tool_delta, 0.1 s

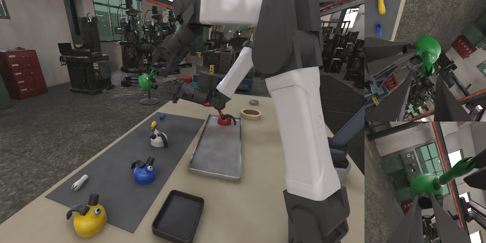R -97 179 683, -96 -22 17, 23 -97 5, 18. L -86 111 652, -53 58 62, -74 -67 0, 36. Camera 363, 0 43 90, 100 -1 0

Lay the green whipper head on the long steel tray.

R500500500500500500490 L499503505499499451500
